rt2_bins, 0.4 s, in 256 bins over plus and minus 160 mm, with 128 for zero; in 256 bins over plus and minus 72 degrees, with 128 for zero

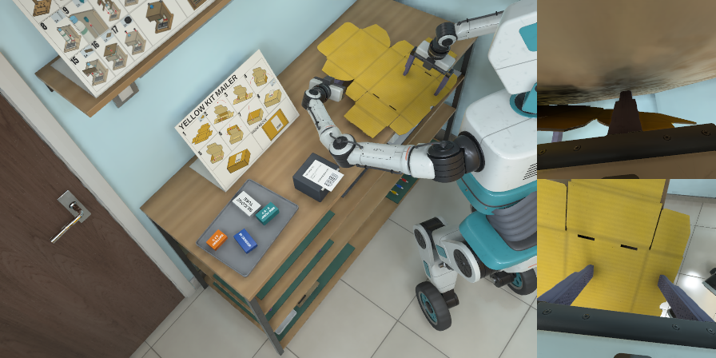R 548 -7 21, 20 11 -97, -85 -48 -22, 128. L 707 239 24, 55 -73 -41, 80 60 0, 0. Base. Camera -531 778 1400, 55 -6 -83, -34 -93 -15

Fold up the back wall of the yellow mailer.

0 129 130 144 120 123 146 14 128 128 128 128 128 128 254 128 128 128
